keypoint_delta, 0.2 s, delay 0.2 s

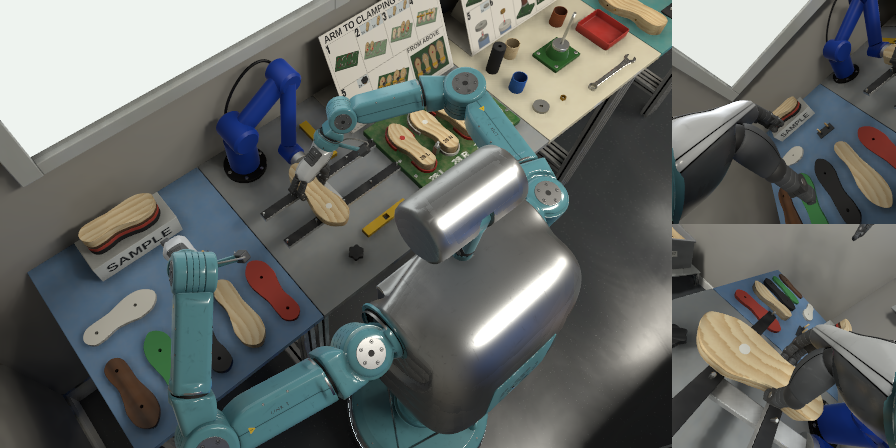R -62 1219 775, -1 100 0, -77 0 -63, 46, tips 15 15 124, 21 77 125, 4 77 125. L -281 1014 455, 0 100 0, 64 0 -77, 96, tips 15 12 123, 21 -106 124, 4 -106 125. Base. Camera 1345, 0 88 48, 100 0 0

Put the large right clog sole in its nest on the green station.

R503475502488500490511500511t502527494i500482497m500490497 L500500500 B500500500
